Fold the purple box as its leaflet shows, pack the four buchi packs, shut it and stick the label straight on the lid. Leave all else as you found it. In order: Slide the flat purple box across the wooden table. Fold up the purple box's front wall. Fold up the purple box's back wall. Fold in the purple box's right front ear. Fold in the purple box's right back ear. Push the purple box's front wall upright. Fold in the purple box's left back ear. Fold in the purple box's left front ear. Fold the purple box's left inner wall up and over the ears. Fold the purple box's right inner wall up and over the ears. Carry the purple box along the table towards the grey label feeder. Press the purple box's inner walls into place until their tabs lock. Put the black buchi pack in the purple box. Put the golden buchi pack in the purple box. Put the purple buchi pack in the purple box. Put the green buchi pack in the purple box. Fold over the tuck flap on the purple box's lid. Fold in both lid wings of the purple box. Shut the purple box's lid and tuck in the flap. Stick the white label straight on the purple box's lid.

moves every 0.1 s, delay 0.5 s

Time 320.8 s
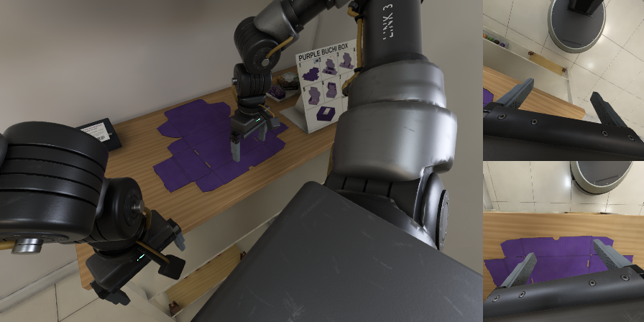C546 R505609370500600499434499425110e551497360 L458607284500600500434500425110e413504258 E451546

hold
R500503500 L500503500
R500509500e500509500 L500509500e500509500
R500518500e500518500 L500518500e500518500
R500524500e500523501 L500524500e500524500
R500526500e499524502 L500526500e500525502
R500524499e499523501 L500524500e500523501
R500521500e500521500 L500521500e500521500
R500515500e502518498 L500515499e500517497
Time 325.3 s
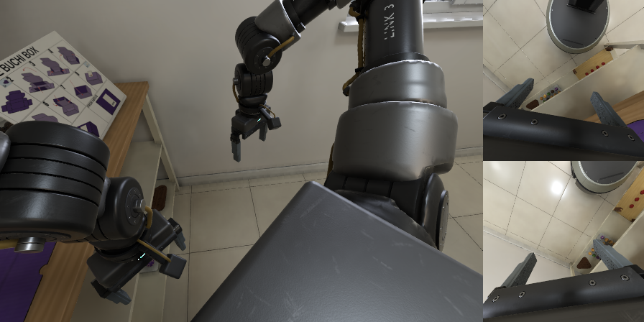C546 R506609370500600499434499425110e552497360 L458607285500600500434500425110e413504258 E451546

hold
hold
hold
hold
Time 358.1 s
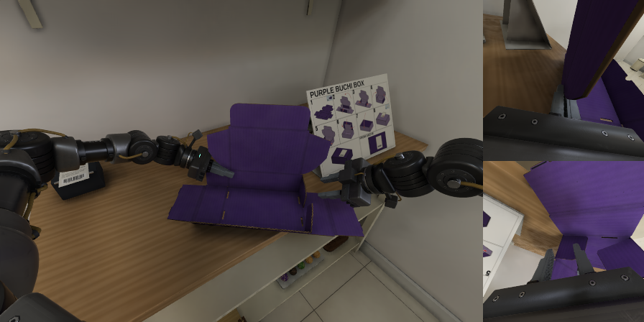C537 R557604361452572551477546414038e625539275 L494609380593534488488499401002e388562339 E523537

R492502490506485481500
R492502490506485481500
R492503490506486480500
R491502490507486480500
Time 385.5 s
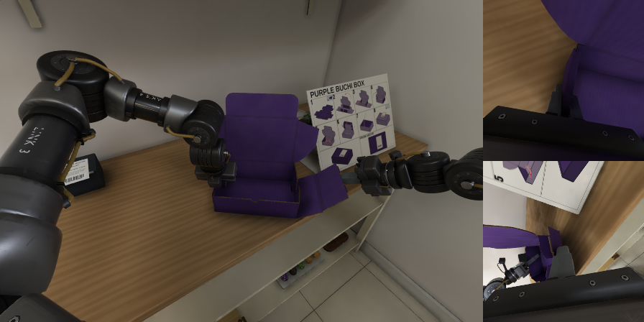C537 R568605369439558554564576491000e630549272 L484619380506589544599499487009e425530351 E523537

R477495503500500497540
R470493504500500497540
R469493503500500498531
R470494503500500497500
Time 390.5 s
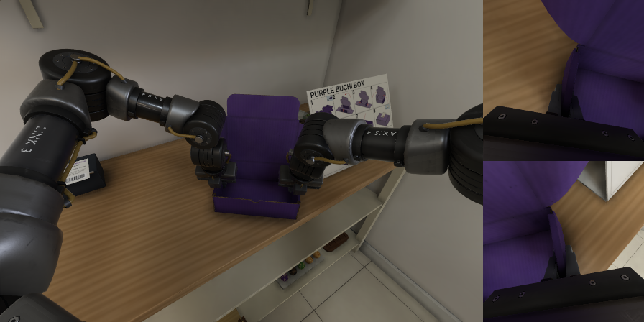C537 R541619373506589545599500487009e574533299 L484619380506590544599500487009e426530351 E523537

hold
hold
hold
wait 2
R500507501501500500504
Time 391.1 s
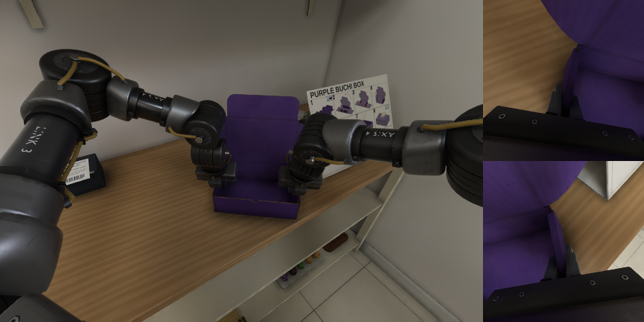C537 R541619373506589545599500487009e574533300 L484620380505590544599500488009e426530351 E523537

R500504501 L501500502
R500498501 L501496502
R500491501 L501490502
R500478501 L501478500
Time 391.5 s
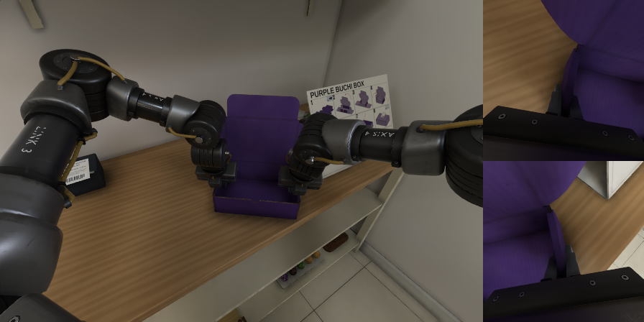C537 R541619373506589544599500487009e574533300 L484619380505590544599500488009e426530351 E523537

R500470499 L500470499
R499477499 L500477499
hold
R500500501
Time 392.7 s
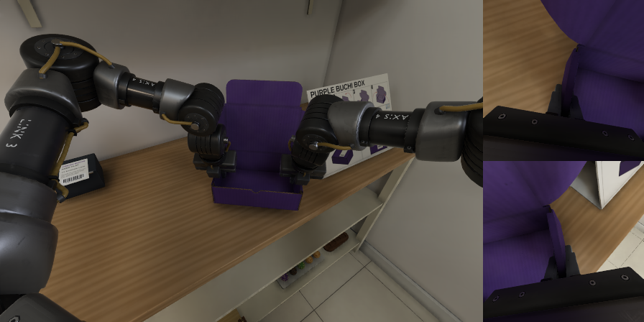C537 R541610372506589545599500487009e574527298 L484610380506589545599500487009e424524348 E523537

R498499500 L499499499 B500500530
B500500534
B500500537
B500500542
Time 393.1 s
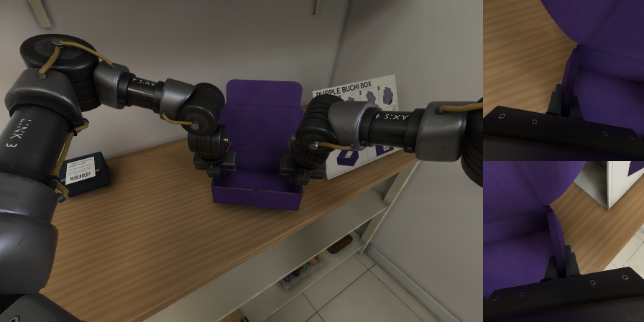C537 R540610372506589545599500487009e574527298 L484610380505589545599500487009e423524348 E523537

B500500546
B500500550
L500500500 B500500554
R499500500 B500500557
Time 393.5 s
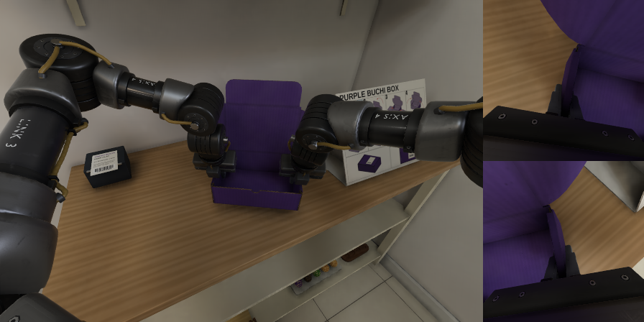C537 R540610372506589545599500487009e573527299 L483610380505589545599500488009e422524347 E523537

B500500561
B500500564
L500499499 B500500567
B500500569
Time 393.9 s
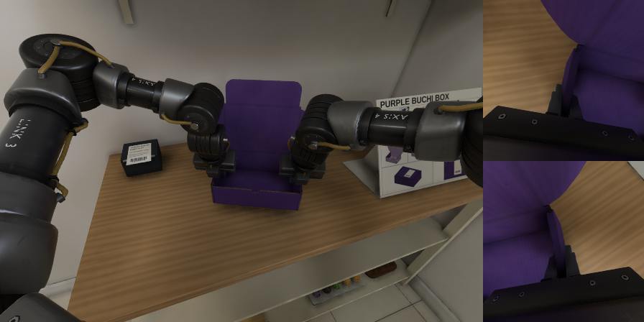C537 R540610372506589545599500487009e572527299 L483610380505589545599500488009e421524347 E523537

B500500572
B500500576
R499499499 B500500577
B500500579
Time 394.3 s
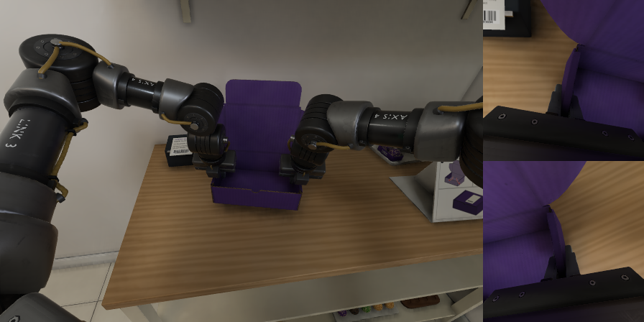C537 R540610372506589545599500487009e572527300 L483610380505589545599500487009e421524347 E523537

L500499499 B500500581
R499500500 B500500583
B500500583
B500500584
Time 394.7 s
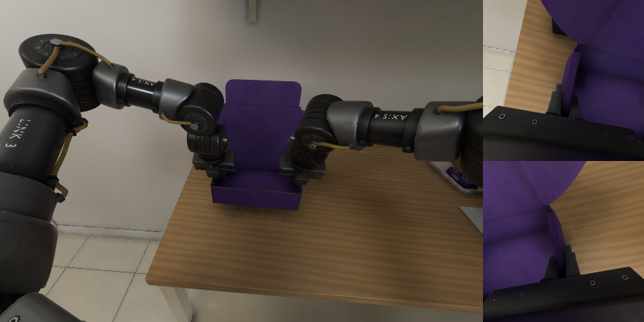C537 R540610372506589545599500487009e574527297 L483610380505589545599500488009e424524348 E523537

B500500585
R500499499500500500500 B500500587
R499499499 L500499499 B500500586
B500500587
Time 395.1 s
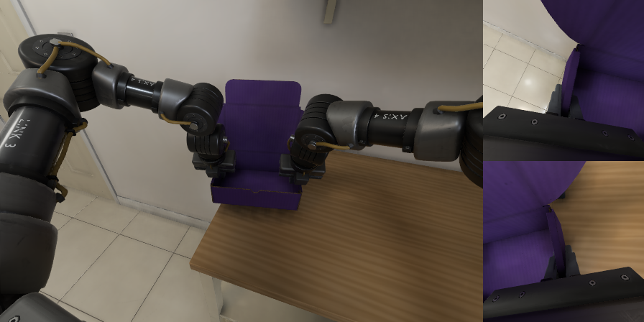C537 R540610372506589545599500487009e574527297 L483610380505589545599500488009e424524348 E523537

B500500587
B500500586
B500500587
B500500585
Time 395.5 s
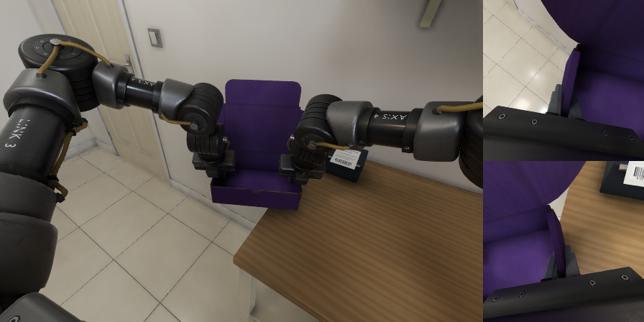C537 R540610372506589545599500487009e571527300 L483610380505589545599500488009e420524346 E523537

B500500583
B500500581
B500500580
B500500579
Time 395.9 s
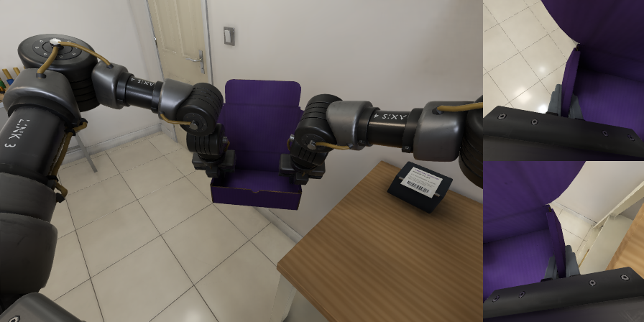C537 R540610372506589545599500487009e571527300 L483610380505589545599500488009e419524346 E523537

B500500576
B500500573
B500500572
B500500568
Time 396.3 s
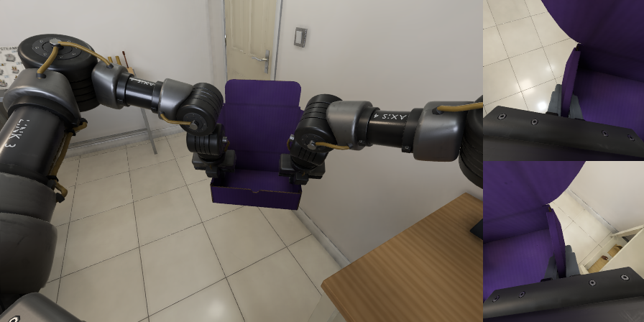C537 R540610372506589545599500487009e574527297 L483610380506589545599500487009e424524348 E523537

B500500565
R501500499 B500500563
B500500559
L501500499 B500500555
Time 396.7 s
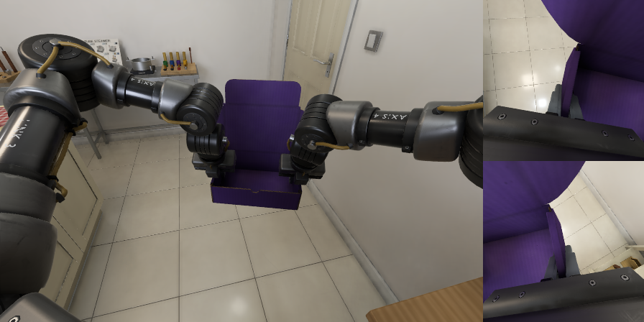C537 R540610372506589545599500487009e574527297 L483610380505589545599500487009e424524348 E523537

B500500552
B500500547
L501499500 B500500544
B500500540
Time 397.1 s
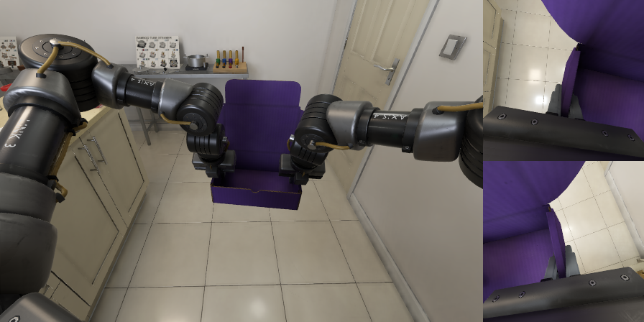C537 R540610372506589545599500487009e572527299 L483610380505589545599500487009e421524347 E523537

B500500536
R501500500 L502499500 B500501531
B500501527
B500501523
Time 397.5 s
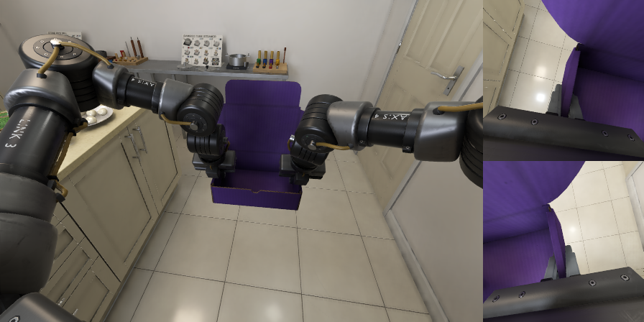C537 R540610372506589545599500487009e574527298 L483610380506589545599500487009e424524348 E523537

B500501518
R501499499 L502500499 B500501513
B500501509
hold
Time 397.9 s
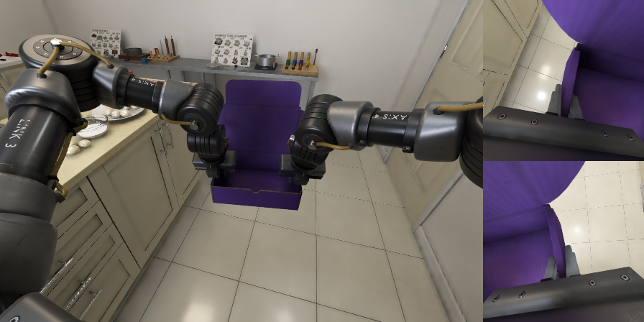C537 R540610372506589545599500487009e574527298 L483610380505589545599500487009e423524348 E523537

B497501501
L500499500 B492501499
B485501500
B478500502
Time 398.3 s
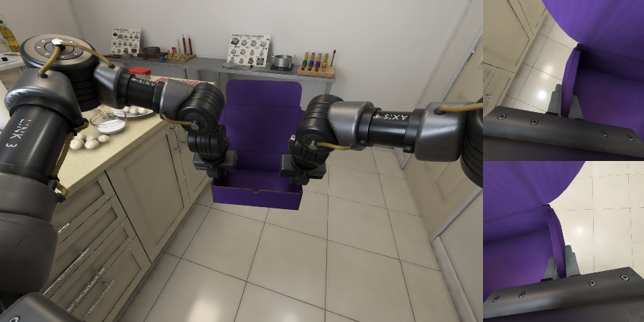C537 R541610372506589545599500487009e575527298 L484610380506589545599500487009e424524348 E523537

B472500504
B465500503
B459500503
B452500503
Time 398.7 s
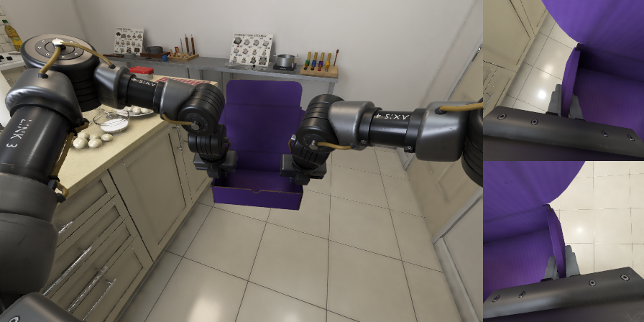C537 R540610372506589545599500487009e574527296 L484610379506589545599500487009e424524347 E523537

B448500502
R499499498 B443500502
B439500502
B436500502
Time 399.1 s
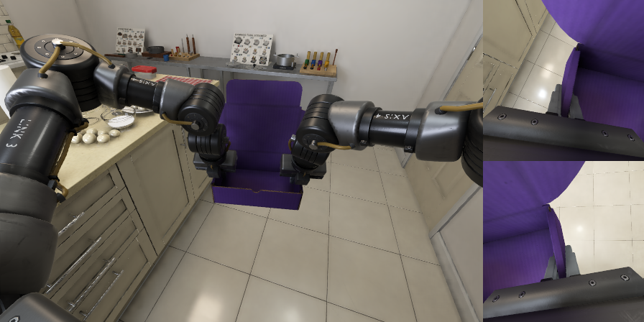C537 R540610372506589545599500487009e575527297 L484610380506589545599500487009e424524348 E523537

B433499502
B431499502
L500499499 B429499500
B427500499
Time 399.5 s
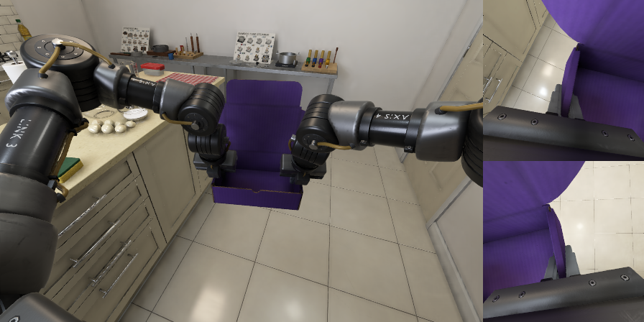C537 R540610372506589545599500487009e573527294 L484610380506589545599500487009e423524345 E523537

B428500499
B429500500
B430500500
B432500500
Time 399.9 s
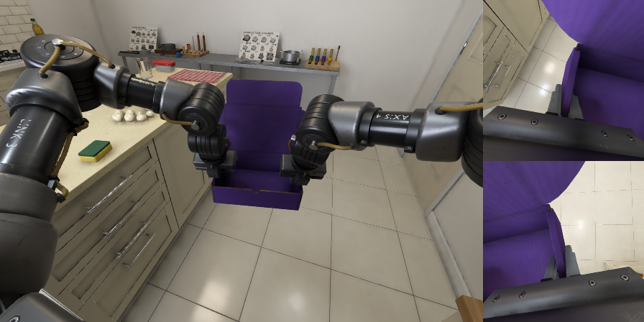C537 R540610372506589545599500487009e573527294 L484610380506589545599500487009e423524345 E523537

B436500500
B439500500
B443500499
B448500499
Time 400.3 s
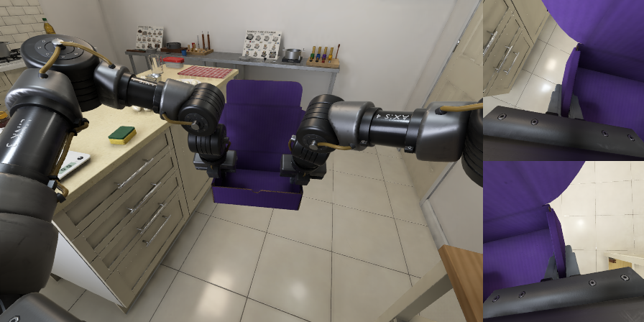C537 R540610372506589545599500487009e575527298 L484610380506589545599500487009e424524349 E523537

B454500500
B459500500
B464500500
B471500500
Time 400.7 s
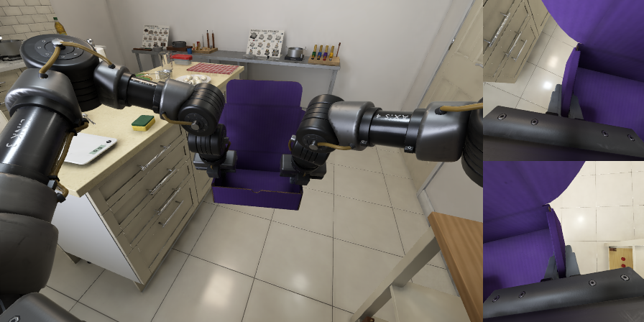C537 R540610372506589545599500487009e573527295 L484610380506589545599500487009e423524346 E523537

B478500500
B485500499
B492500499
B498500496
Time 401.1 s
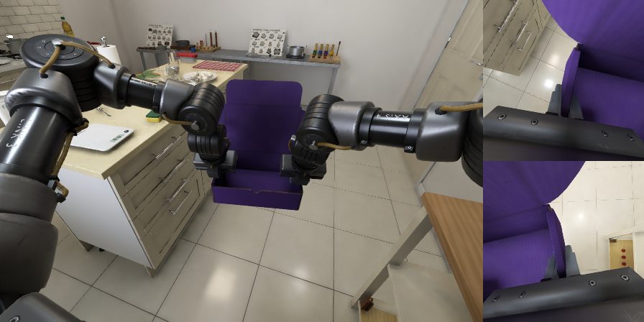C537 R541610372506589545599500487009e574527296 L484610380506589545599500487009e424524347 E523537

B500500488
B500500476
R502499499 L502499499 B500500464
R502499498500500500500 L503499499 B501500454
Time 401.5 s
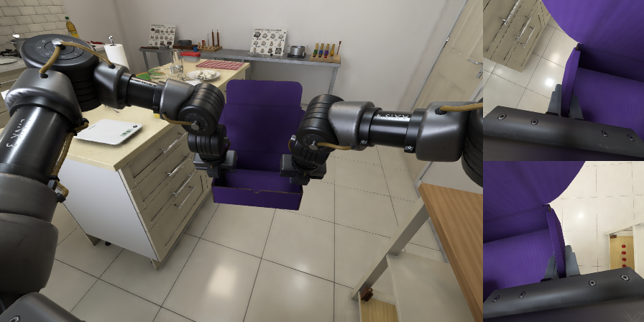C537 R541610372506589545599500487009e575527298 L484609380506589545599500487009e425524349 E523537

R502500499 L503499500 B501500445
L502500500500500500500 B500500436
R501500500 B500500430
B500500427
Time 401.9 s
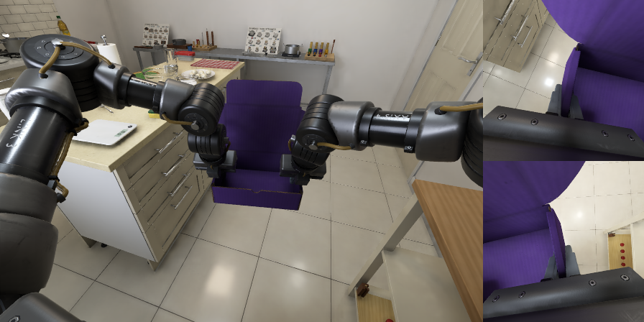C537 R541610372506589545599500487009e575527297 L484610380506589545599500487009e425524348 E523537

B500500424
L501499500 B500500423
B500500425
B500500428
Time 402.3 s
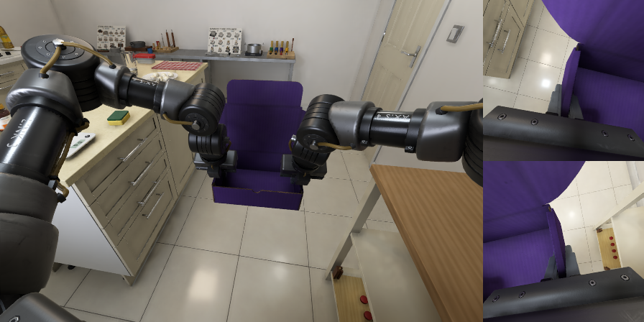C537 R541610372506589545599500487009e575527297 L484610380506589545599500487009e425524348 E523537

B500500434
B500500440
B500500449
L499500499 B501500459
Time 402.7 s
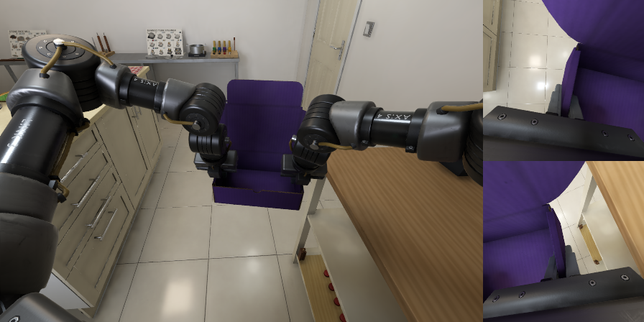C537 R541610372506589545599500487009e577527295 L484610380506589545599500487009e429524350 E523537

R498500500 B501500470
R497500500 L498500500 B500500482
hold
L498499499
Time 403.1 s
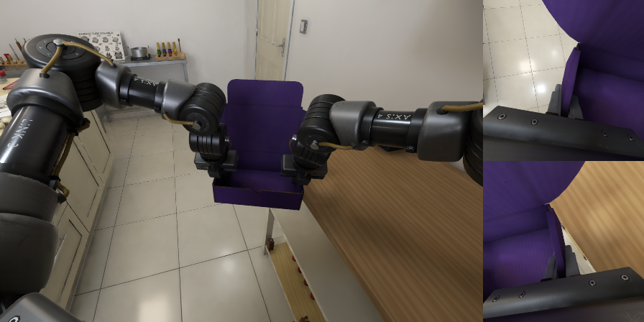C537 R541610372506589545599500487009e575527297 L484610380506589545599500487009e425524349 E523537

R498499500
hold
hold
hold
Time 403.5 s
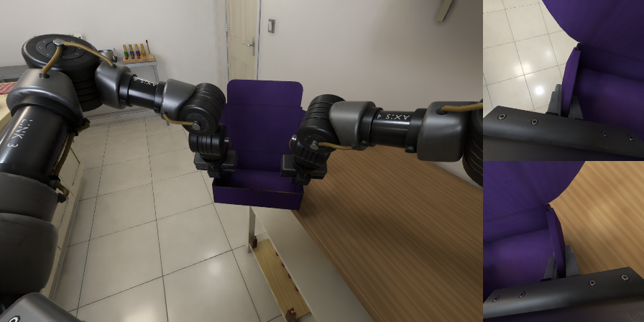C537 R541610372506589545599500487009e574527297 L484610380505589545599500487009e424524348 E523537

hold
L500499500
R500496500e500497500 L500496500e500497500
R500491500e500491500 L500491500e500491500
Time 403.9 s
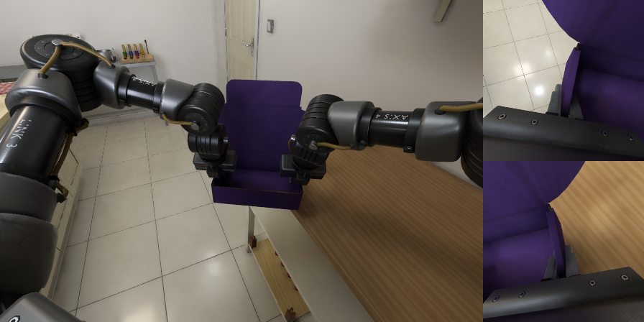C537 R540610372506589545599500487009e575527297 L484610380506589545599500487009e425524349 E523537

R500485499e500485500 L500485499e501485500
R500479499e500480500 L500479499e500480500
R500474499e500476499 L500474499e500477499
R501473500e500475499 L501473500e500476499
